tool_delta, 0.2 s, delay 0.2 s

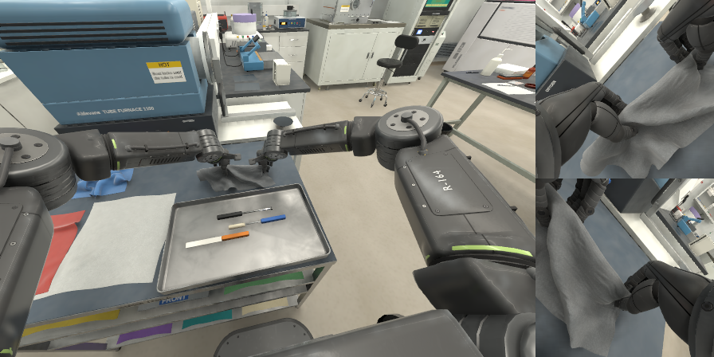R -19 480 511, 0 100 0, -36 0 93, 1, tips 11 29 105, 18 43 106, 2 43 107, -11 38 102, -23 40 92. L -153 456 483, 0 100 0, 5 0 -100, 14, tips 13 -19 105, 18 -47 106, 3 -45 106, -10 -54 102, -23 -41 92. Base. Camera 507, 0 72 69, 100 0 0

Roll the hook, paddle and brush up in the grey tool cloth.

R500500481500500500499t502517494i499490496m502493496r500500500l500500500 L500500500500500500486t500496500i500502499m500502499r500500500l500500500 B500500500
